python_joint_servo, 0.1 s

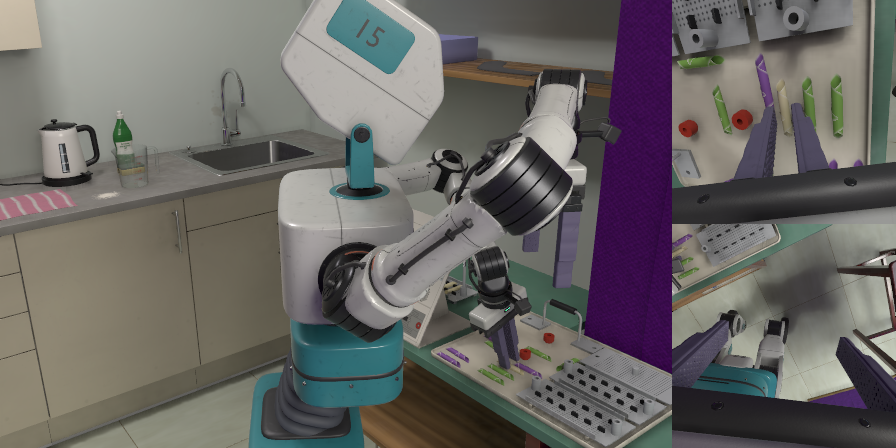R joints 144 36 -105 104 -44 98 -115, 343 -147 406, 0 0 -100, 0 -100 0, 128. L joints 92 37 -117 122 -119 77 34, 409 184 33, 26 17 -95, -81 -51 -31, 19. Torso joints 375. Base. Camera -27 -1095 821, 5 94 -34, 100 -6 -2
right.servo_j([2.522, 0.635, -1.840, 1.821, -0.768, 1.710, -2.004])
right.gripper.move(0.128)
left.servo_j([1.600, 0.650, -2.040, 2.127, -2.079, 1.346, 0.593])
left.gripper.move(0.019)
torso.move(0.375)
base.move(0.000, 0.000, 0.000)

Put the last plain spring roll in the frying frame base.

left.servo_j([1.580, 0.651, -2.050, 2.111, -2.105, 1.330, 0.591])
